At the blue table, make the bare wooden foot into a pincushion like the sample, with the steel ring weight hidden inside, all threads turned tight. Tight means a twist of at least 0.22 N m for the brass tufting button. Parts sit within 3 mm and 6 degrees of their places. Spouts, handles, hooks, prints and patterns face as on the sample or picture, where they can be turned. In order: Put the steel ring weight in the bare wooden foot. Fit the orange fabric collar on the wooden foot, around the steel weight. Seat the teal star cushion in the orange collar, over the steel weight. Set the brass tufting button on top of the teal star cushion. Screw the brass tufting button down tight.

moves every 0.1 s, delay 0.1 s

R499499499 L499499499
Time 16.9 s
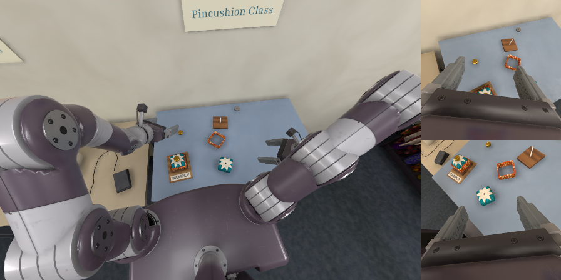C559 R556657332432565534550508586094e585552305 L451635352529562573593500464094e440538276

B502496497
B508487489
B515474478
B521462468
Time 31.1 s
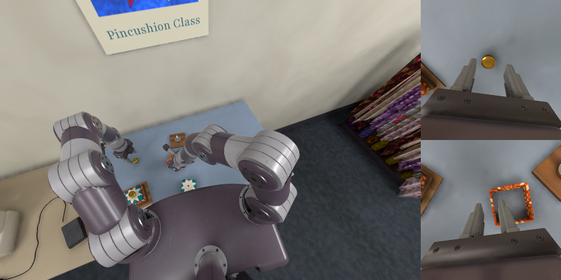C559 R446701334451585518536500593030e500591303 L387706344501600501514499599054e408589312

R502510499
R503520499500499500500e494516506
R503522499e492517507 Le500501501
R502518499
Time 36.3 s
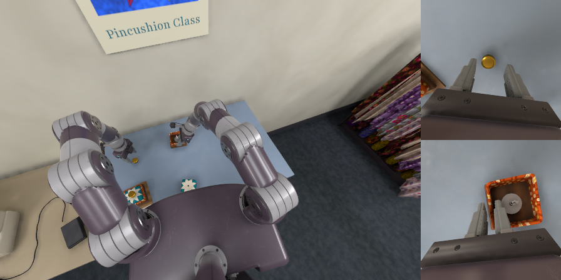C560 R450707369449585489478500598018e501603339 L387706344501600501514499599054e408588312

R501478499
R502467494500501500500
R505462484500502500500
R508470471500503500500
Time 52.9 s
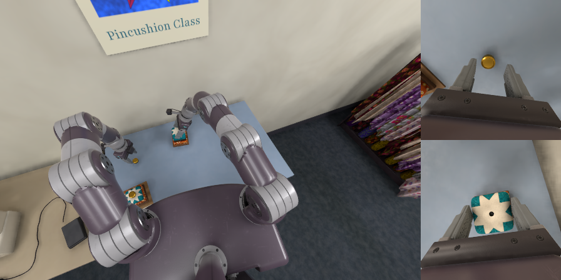C560 R448695381452587490479500598075e501600341 L387707344501600501514499599054e408589312

R501504499
R502505499
R501505499
R501504499
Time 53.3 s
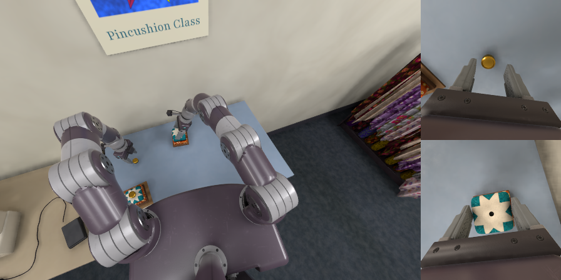C560 R448698381452587490479500598075e501602342 L387707344501600501514499599054e408589312

R501503499
R502504499
R502504499
R501504499
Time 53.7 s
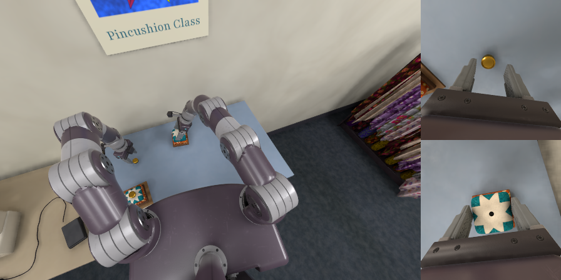C560 R448700381452587490479500598075e501604342 L387707344501600501514499599054e408589312

R501504499
R501504499
R501504499
R501504499
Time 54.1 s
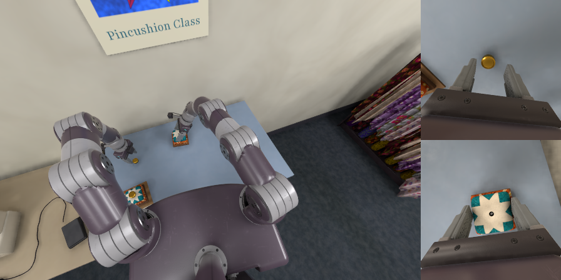C560 R448702381452587490479500598075e501606342 L387707344501600501514499599054e408589312

R501504499
R501503499
R501502499
hold
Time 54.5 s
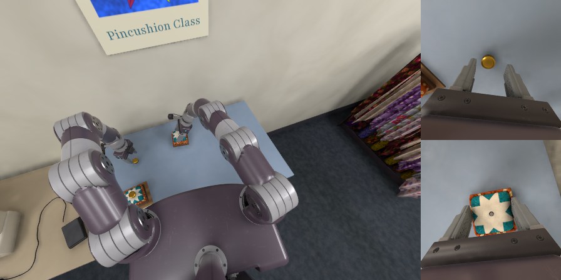C560 R447704381452587490479500598075e501608342 L387707344501600501514499599054e408589312

hold
hold
R502499499500500500519
R502498499
hold
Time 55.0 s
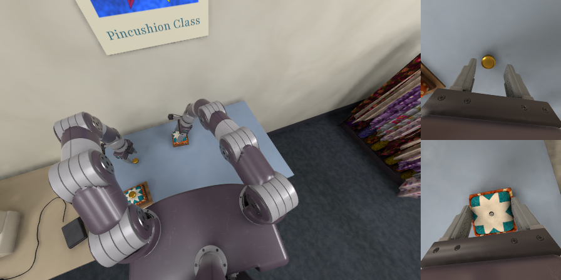C560 R448704381452587490479500598092e501608342 L387707344501600501514499599054e408589312

hold
hold
hold
R501485499 L502508497
R502473497500500501500 L503518495
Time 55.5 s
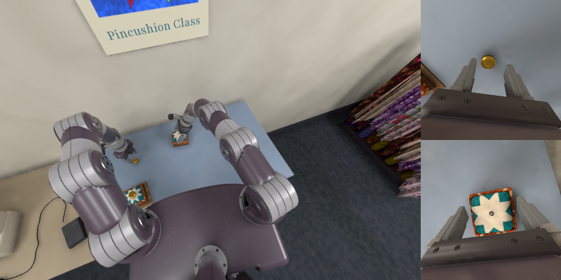C560 R448702381452587490479500598094e501606342 L387708344501600501514499599054e407590312

R507473488500503505500 L503521495
R513482478499507509500 L502518498
R518492471499510511500 L502511499
R521501467499511513500 L502503499500500501460
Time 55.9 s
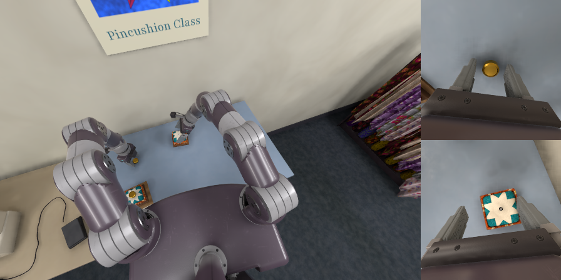C560 R452694374442581495488498599094e505592340 L388716343501600500514499599054e407597313

R523506466499511513500 L501499499500500501460
R522508466499511513500 L501499500500500500460
R519511471499511512500 L500499500500500500469
R515513477500510511500 L500499499
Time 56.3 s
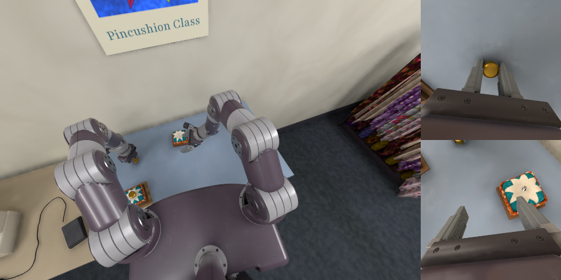C559 R462699359427568507508499600094e512593337 L388716343500600500514500599031e407598314

R513514481500509510500e509521501
R511512484500507509500
R507507490500504505500
hold
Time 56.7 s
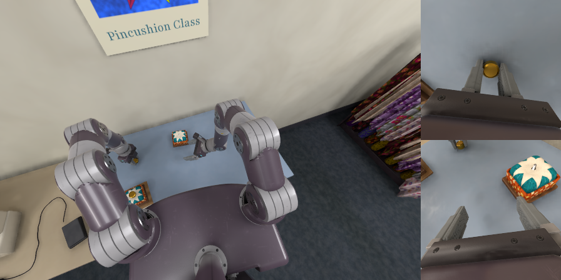C560 R465704354421560513516499599094e515601337 L388717343500600500514500599031e407598314

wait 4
L501499499
hold
hold
L504487500500499500500
